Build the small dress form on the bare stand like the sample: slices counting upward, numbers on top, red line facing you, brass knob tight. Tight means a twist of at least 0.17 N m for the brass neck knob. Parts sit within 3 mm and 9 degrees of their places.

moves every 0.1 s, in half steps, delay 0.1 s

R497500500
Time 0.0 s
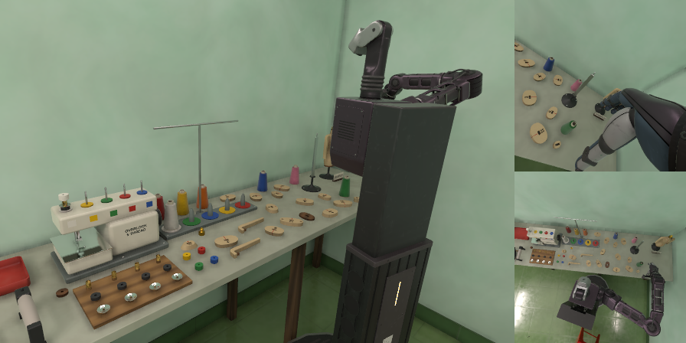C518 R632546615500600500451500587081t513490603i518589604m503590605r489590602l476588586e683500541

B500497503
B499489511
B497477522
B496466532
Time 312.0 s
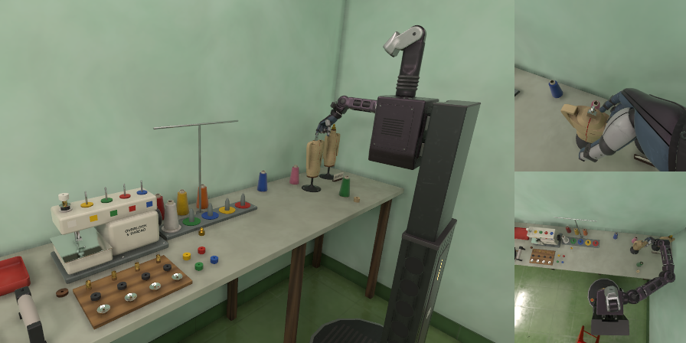C518 R591575670481587454439526575041t513502605i513575605m506537562r492533555l482533550e662533627

R596560479513458502500
R591582468514454504500t500502500i500496500l500500499
R587596463515458502500i500499500
R583602461517466504500i500501500
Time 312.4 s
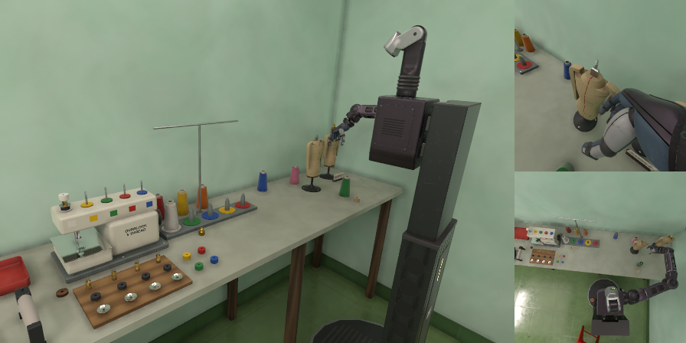C518 R610588666492590458420520556034t513507604i513570605m506537562r492533555l482533550e674536622

R580604461517478504500i500502500l501500500
R578606461517486507500
R575608461517496507500
R570606462518504505500
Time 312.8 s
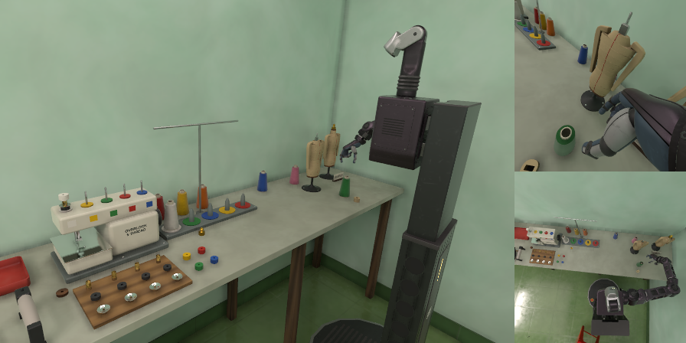C518 R626610659494594467412510546035t513507605i513572605m506537562r492533555l482533550e685537617

R560594466517510504500
R547578469514510504500
R530550479510508502500
R515528487507504502500
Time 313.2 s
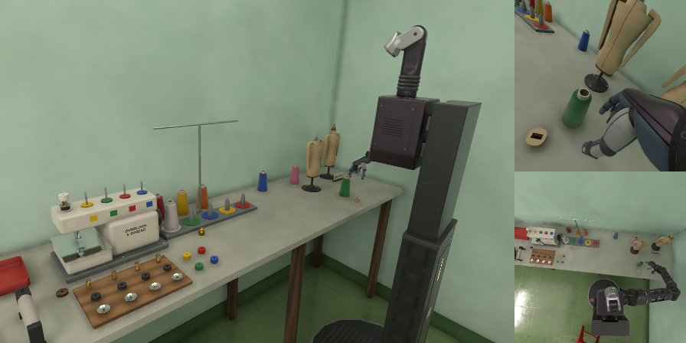C518 R638628653490597478415503552035t513507605i513572605m506537562r492533555l483533550e689538613

R506516492
R505514490503500500500
R506514489503500500500e506514492
R508516488504502502500e514522485
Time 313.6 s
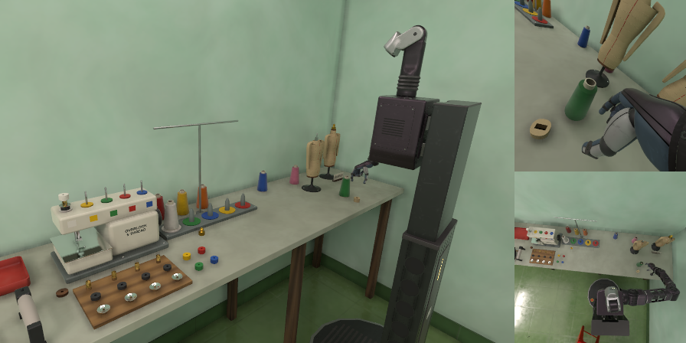C518 R640632651489597480415501553035t513507605i513572605m506537562r492533555l483533550e690539613

R510522481504502502500e518528481
R510528469505500503500e523530475
R508528458505496503500e523526475
R492512443504488502500e520508480
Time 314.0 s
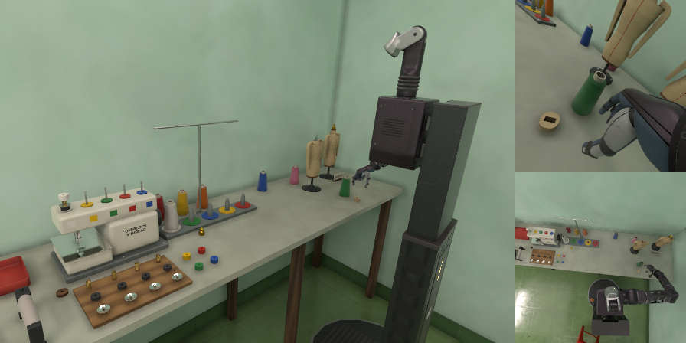C518 R642636647487598483415498553035t513507605i513572605m506537562r492533555l483533550e693543610

R472496432500480500500e512496489
R463498437499480498500
R466508450499484498500
R481512472
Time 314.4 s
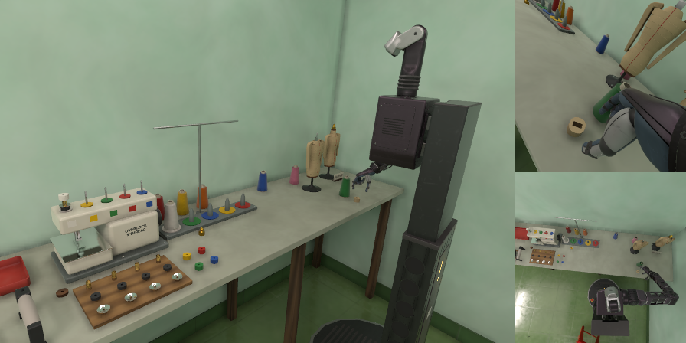C518 R637637635490598483410498543035t513507605i513572605m506537562r492533555l483533550e695544607

hold
R499500498
hold
hold
hold
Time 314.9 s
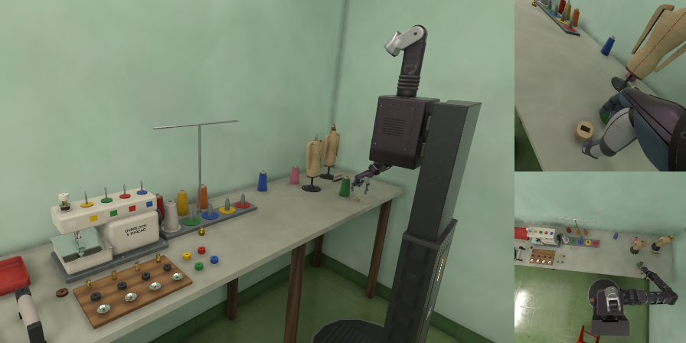C518 R636638633490598482409498541035t513507605i513572605m506537562r492533555l483533550e695545607

hold
R497502500
hold
hold
R500498500
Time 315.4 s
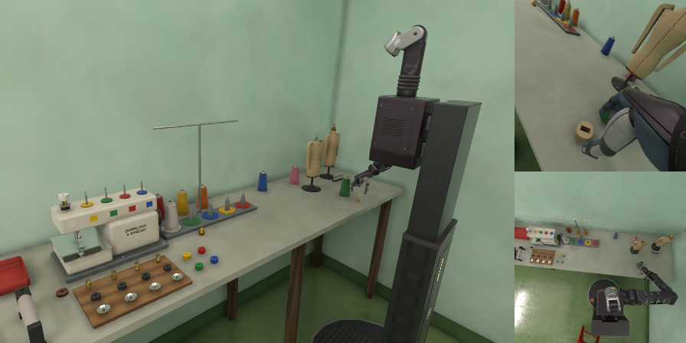C518 R635639633490598482409498541035t513507605i513572605m506537562r492533555l483533550e695546607

hold
hold
R496518495500498500500t500504500i500495500
R495536491500496500500e503550482
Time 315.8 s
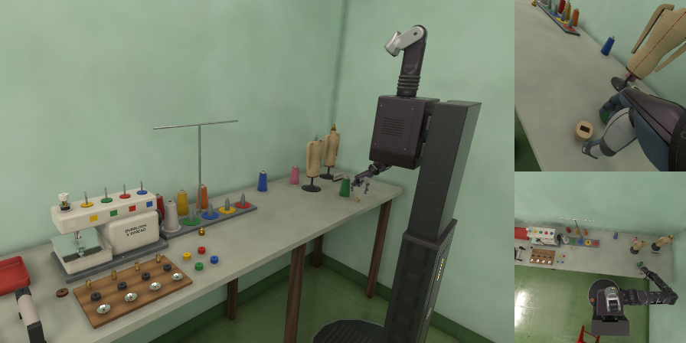C518 R636639633490598482409498540034t513507605i513572605m506537562r492533555l483533550e695545607

R491542489t500504500i500495500e500554482
R495536491500498500500t500504500i500495500
R495526494t500504500i500495500
R496518495t500504500i500495500
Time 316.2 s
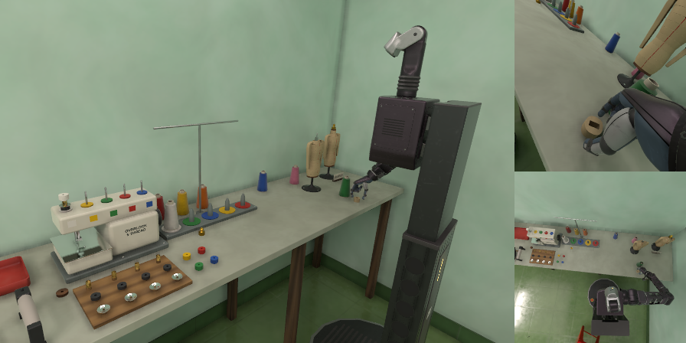C518 R635647631490598481408498538026t513512605i513565605m506537562r492533555l483533550e695554604

R497510497500500500500t500504500i500495500
R499502498498500501500t500504500i500495500
Rt500504500i500495500
R499500498496500501500t500505500i500495500
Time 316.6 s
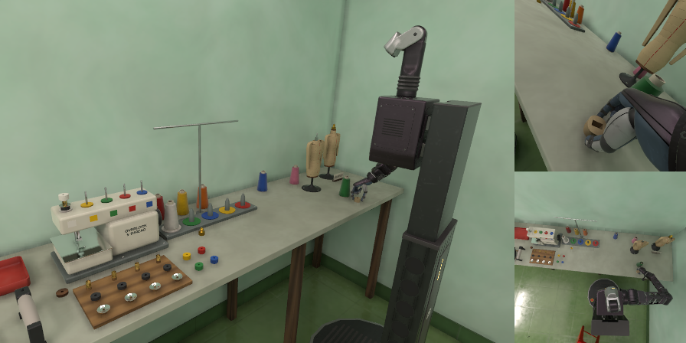C518 R634648631489598481408498538018t513517605i513559605m506537562r492533555l483533550e694557603

R497500500t500501500i500499500
R497500500496500501500t500507498i501494498
R499500498t500512497i501488497m500500497r500500498l500500498
Rt501516496i502485495
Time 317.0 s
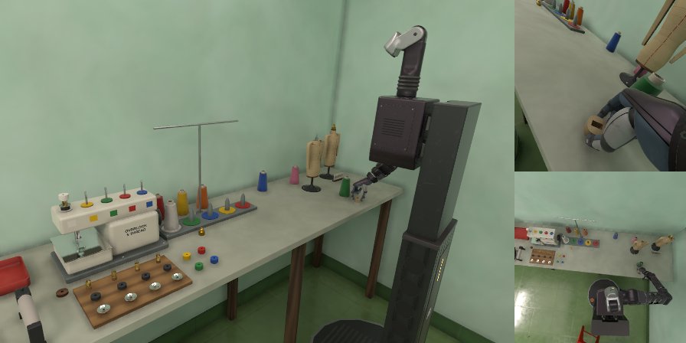C518 R634649631489597478408498538016t513519604i513557605m506537561r492533554l483533549e694558603

R499498498498500501500t501515497r500500497l500500498
Ri502485496m500500497l500500498
Rt501516496r500500498
Rm500500497r500500498l501500498
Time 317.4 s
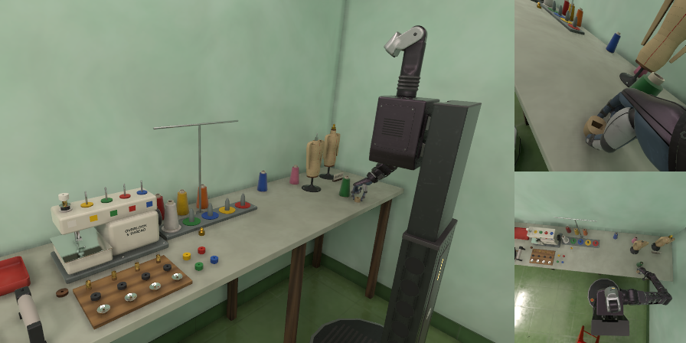C518 R634648631488597477408498538015t513519605i513556605m506537557r492533552l482533547e694558603

hold
R497484500m500500498r499500498l500501498
R496456501
R483422502500496500500m500500498r500501498
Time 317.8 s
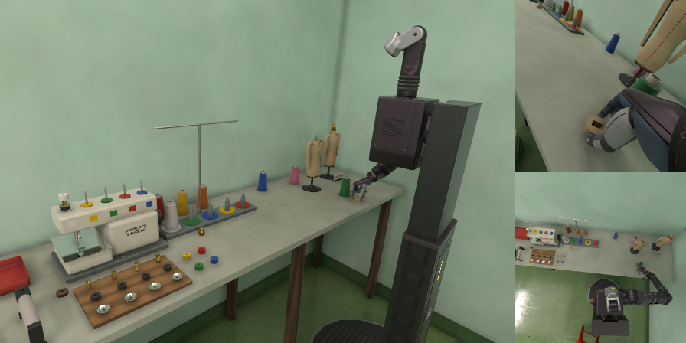C518 R634647631488597477408498539015t513519604i512557605m506537555r492533550l482534545e694558603

R466396503500492500500
R449396505500488500500m500501498r500501499l500501499
R439414506499488498500
R437432507499488498500
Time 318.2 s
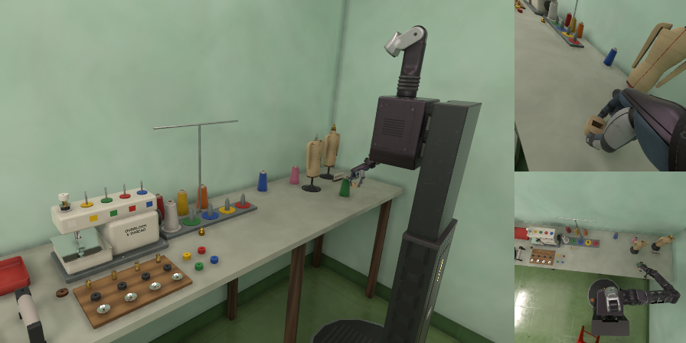C518 R626626632490597477405498532015t513519604i512557605m506538553r492534548l482535544e692538611

R437442510500488500500
R431438515500494500500t501515496r500501499l500500499
R422428523500502500500
R417420530500514500500
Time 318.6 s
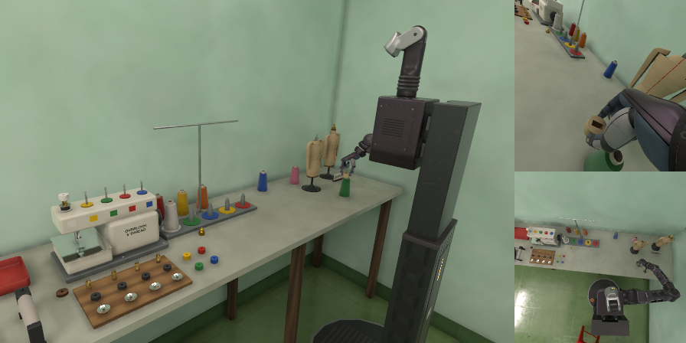C518 R612613635492597476404498528015t513519604i512557605m506538553r492535547l482535543e690542612

R418414534500524500500
R425410539500534500500
R430408545500542500500
R435406547500546500500
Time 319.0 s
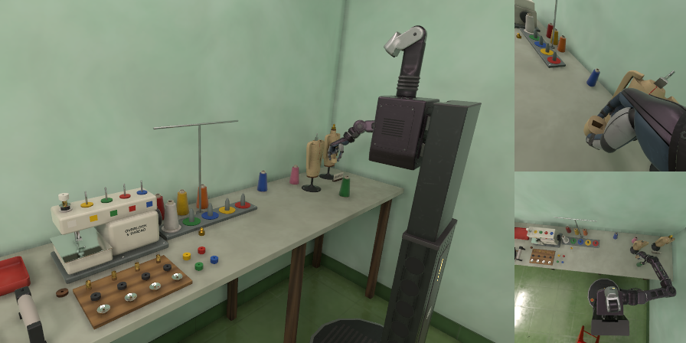C518 R597595644487597479412499547015t513519604i512557605m506538553r492535547l482535543e684549615

R439402551500546500500
R445398559500544500500e427512532
R452394564500538500500e423492536
R463394567500532500500e431464537
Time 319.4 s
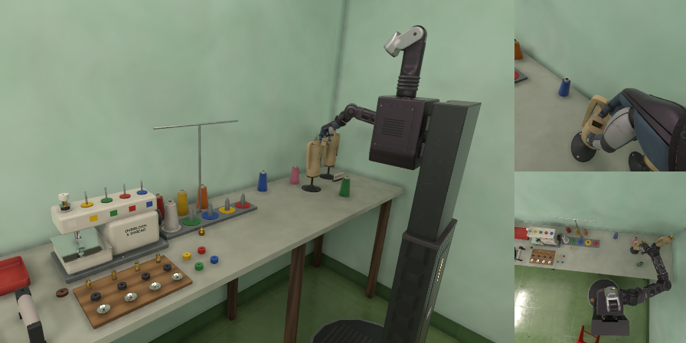C518 R587578654482597482428499569015t513519604i512557605m506538553r492535547l482535543e674553619

R474398568502526499500e441446533
R486420563502520499500e456444526
R491460550503514500500e471464515
R495502537501510502500e490480506
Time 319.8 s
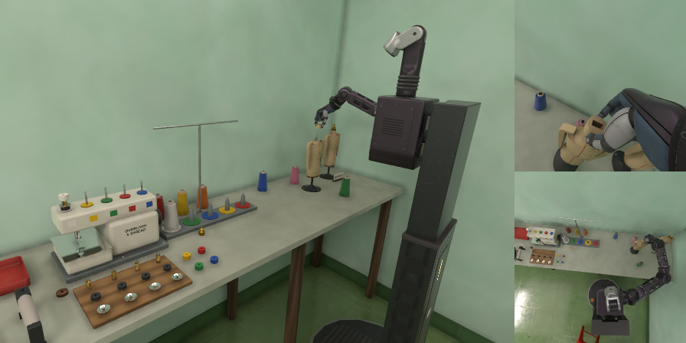C518 R582560668480597485441500581015t513519604i512557605m506538553r492535547l482535543e660543626

R497532518
R500536506
R500520500
hold
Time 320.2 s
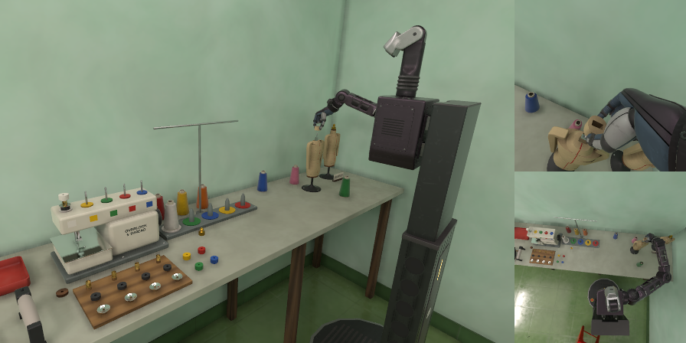C518 R582566671479597486443500582015t513519604i512557605m506538553r492535547l482535543e660543626

R499498496
hold
R500500497502500499500
R499508496504500499500
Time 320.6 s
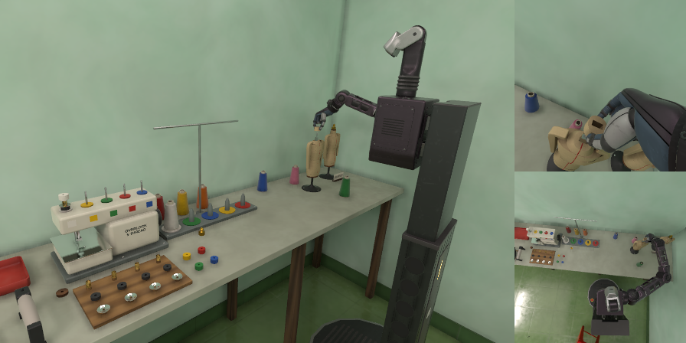C518 R582566671480597486443500582015t513519604i512557605m506538553r492535547l482535543e661543626

R499518493507500499500
R499524493
R500526494
R500526497
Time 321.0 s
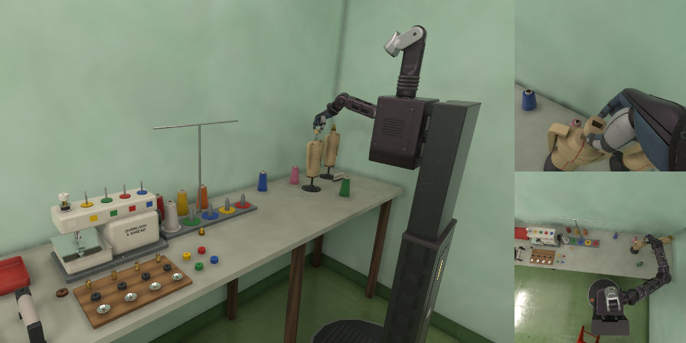C518 R582570671480597489443497582015t513519604i512557605m506538553r492535547l482535543e662544625

R500526497
R499524498
R500524497
R500524497
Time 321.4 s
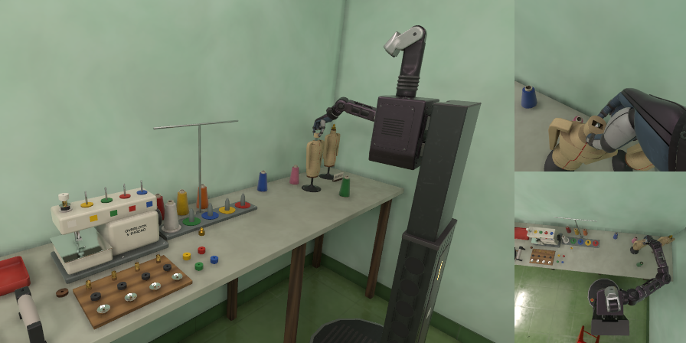C518 R582575671480597489443497582015t513519604i512557605m506538553r492535547l482535543e663546625

R500522497
R500516497
hold
hold
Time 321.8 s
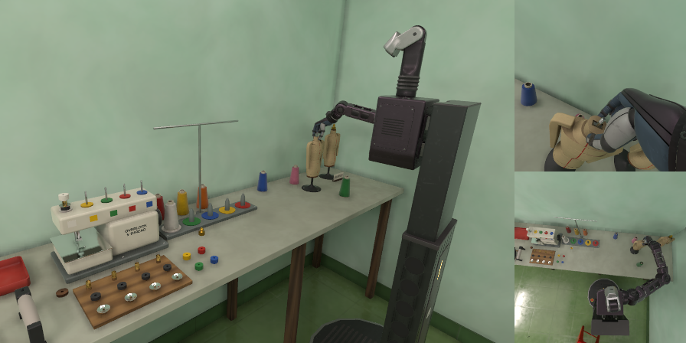C518 R582579671480597489443497582015t513520604i512557605m506538553r492535547l482535543e663547625

hold
hold
R499498496
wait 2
R499498496502500499500t500511498i502488497r500501500
R499498496503500497500t500504499i501496499
Rt500499500i500501500r500499500
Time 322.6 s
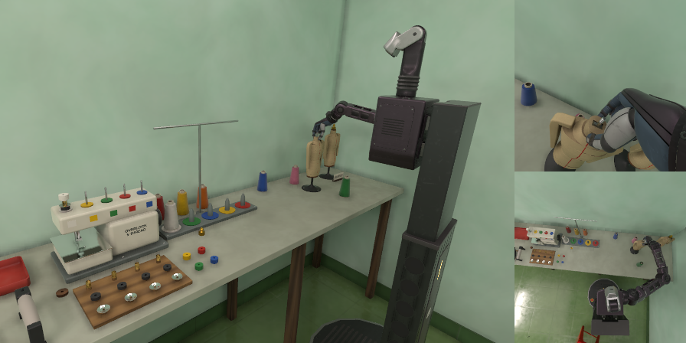C518 R582579671480597489443497582015t512520604i512557605m506538553r492535547l482535543e663547624

R500494494502500496500t500497500i500503500r500499500
R499478487500494497500t500495500i500505500
R494466476502486499500t500487500i500514499m500499504r500500503l500499503
R479476446506470495500t501490500i501515499m500498506r500499503
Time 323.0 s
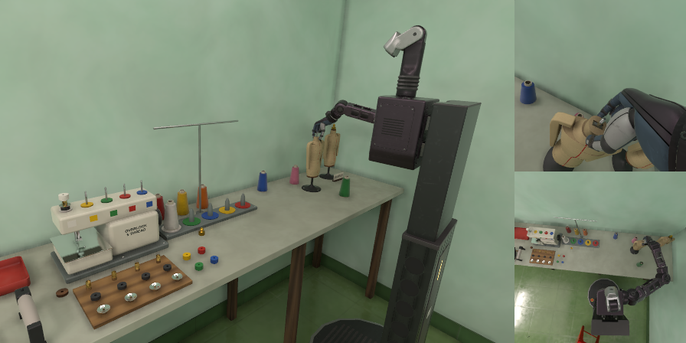C518 R582578670482598490442498581020t512517604i512561606m506538553r492535547l482535543e663547625

R466498416511454488500i500509500m500498506r500499506l501499505
R450524395517446485500i500501500m500500505l500499502
R445542386518442487500i500497500m500500504r500500502l500500501e480516502
R442550383518442487500r500500502l500500501e472520501
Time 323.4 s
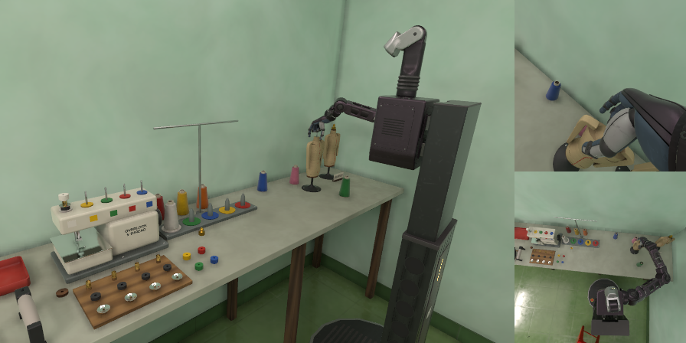C518 R576577656491599494422497562035t513507604i512574605m506536560r492534553l482533547e662547625

R444552384518442490500r500500502l501500503
R442554383517444493500
R444554384517446495500
R444552384516448497500
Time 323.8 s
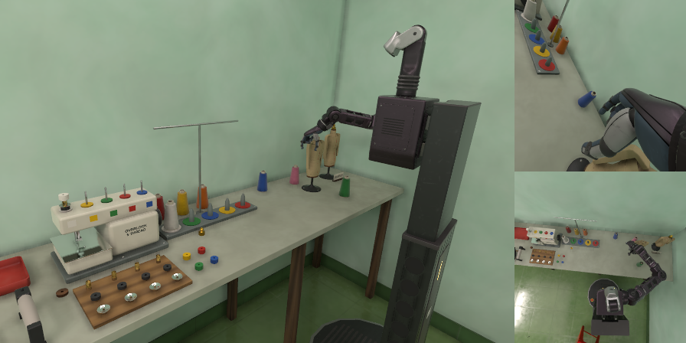C518 R564589631499600506402498522035t513507604i513572605m506536562r492534555l482533550e652555625

R444552384516450500500
R442552386514452501500
R442554386513452502500
R444556384513454502500
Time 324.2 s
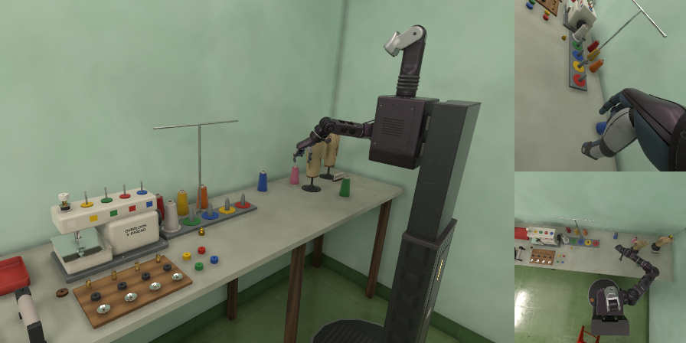C518 R552600608496599516401498487035t513507604i513572605m506536562r492534555l482533550e639564621

R446554387512454505500e432536474
R446554387512454505500
R446554387514454507500
R448556386514456509500
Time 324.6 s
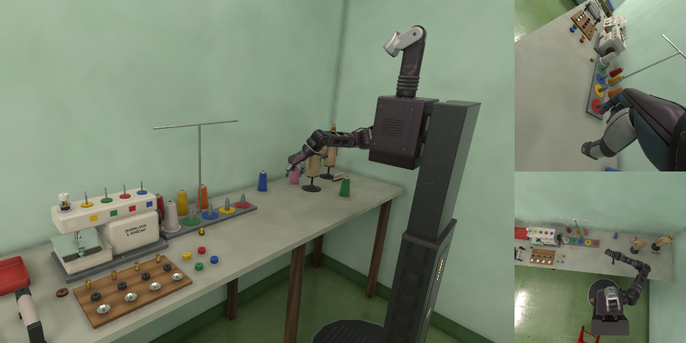C518 R541611586487597522410498456035t513507604i513572605m506536562r492534555l482533550e625571615

R448558386514456509500
R449558388512458511500
R449556390512458511500
R456548405509466511500
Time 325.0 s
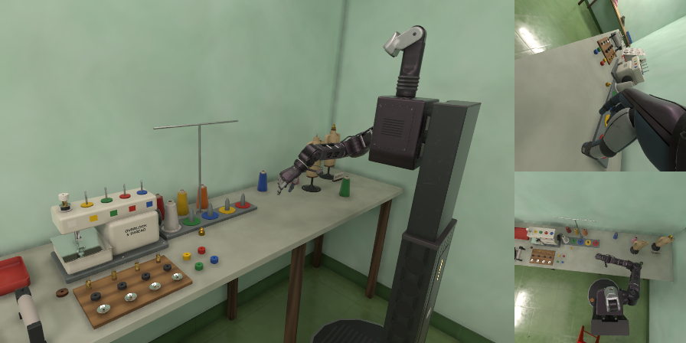C518 R531621566475594525425498434035t513507604i513572605m506536562r492534555l482533550e614577607

R467536426507474508500
R481520458
R494508484501494502500
R500500497
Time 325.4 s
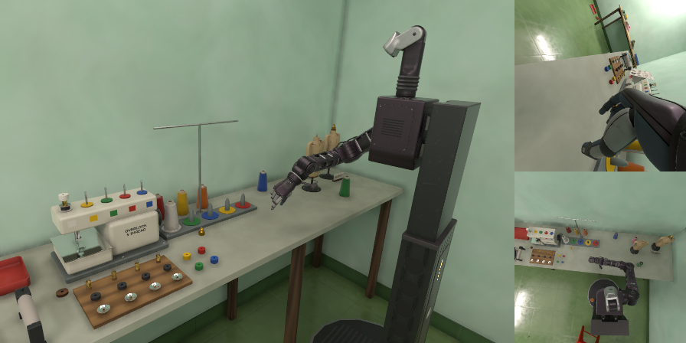C518 R524629551466591524439498421035t513507604i513572605m506536562r492534555l482533550e605580598

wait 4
R500500500
hold
hold
hold
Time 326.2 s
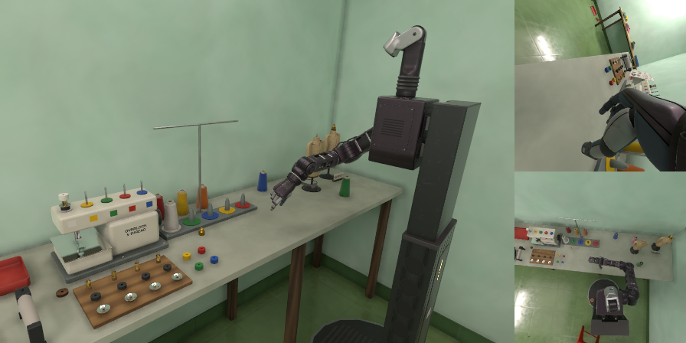C518 R524629551465591524440498420035t513507604i513572605m506536562r492534555l482533550e605580598

B499504501
B498515505
B496530510
R495502491 B494545514
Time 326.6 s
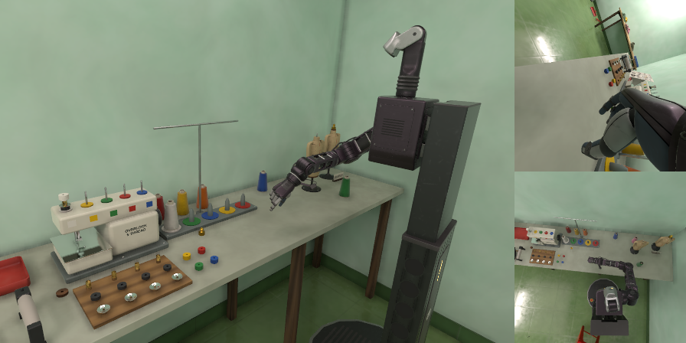C518 R520629546465591523441498419035t513507604i513572605m506536562r492534555l482533550e601580592

B492554517
B492557518
B492554518
B494545515
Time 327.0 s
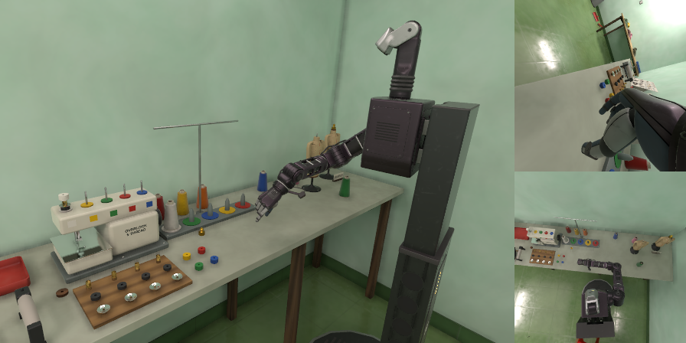C518 R505629519464591522445499416035t513507604i513572605m506536562r492534555l482533550e583580571

B495533511
B498517505
B501506502
B506505502
